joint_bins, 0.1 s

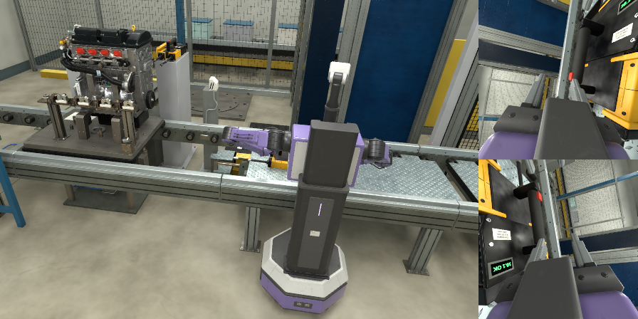R joints 54 32 89 100 153 -45 30, 576 34 185, 83 54 -13, 16 0 99, 50. L joints 68 66 73 106 110 -32 75, 580 202 185, 83 -54 -14, -16 1 -99, 50. Torso joints 518. Base. Camera -1474 244 1247, 85 10 -51, 14 -99 4

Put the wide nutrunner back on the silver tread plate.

129 129 128 130 130 127 127 137 129 129 128 130 131 129 125 137 128 128 128 128
